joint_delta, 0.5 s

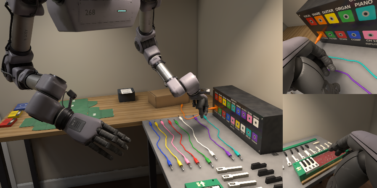R joints -44 5 135 51 -46 -11, 257 -130 252, 10 66 -75, 97 8 21, 96, tips 15 -12 123, 26 105 124, 5 106 125, -16 106 122, -40 102 103. L joints -46 23 101 -17 -73 135, 86 504 103, 8 4 -100, 35 -94 -1, 23, tips 15 -28 124, 22 -66 125, 5 -66 125, -11 -40 66, -27 -37 60. Torso joints 685. Base. Camera 850 -471 596, -76 58 -29, 62 78 -6

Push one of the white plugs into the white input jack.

R500501500501500501500t500500500i500500500r500500500 L569351465287724159500t500501501i500499500m500500500r500500499l500500499 B500500500
